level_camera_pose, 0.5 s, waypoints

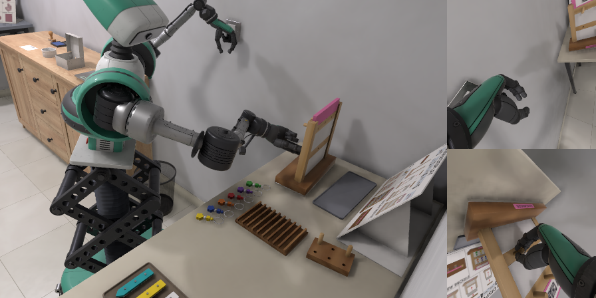R 314 612 1025, 82 5 -56, 44 57 69, 2, tips 15 38 124, 23 54 125, 5 56 125, -10 43 56, -22 42 51. L 35 407 1513, 7 100 -1, -99 6 -10, 21, tips 15 -29 124, 24 -65 125, 7 -65 125, -10 -40 66, -22 -39 59. Base. Camera 738, 3 52 85, 100 -6 0
R578653506582505444544557569002t500500500i500500500m500500500r500500500l500500500 L509602628507600499401506490021t500500500i500500500m500500500r500500500l500500500 B500500500

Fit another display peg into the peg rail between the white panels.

R579653506582505443544557569007t500497500i500503500m500503500
